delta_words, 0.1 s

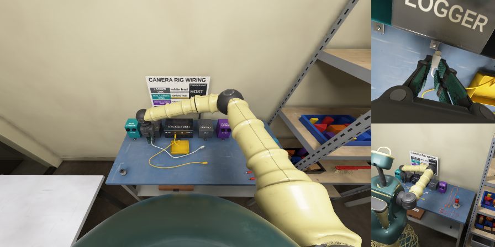R -247 723 542, 0 100 1, 100 0 -1, 17. Base. Camera 781, 0 72 70, 100 0 0

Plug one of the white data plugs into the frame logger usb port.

R left 4 up 1 away 3 close 9 B500500500
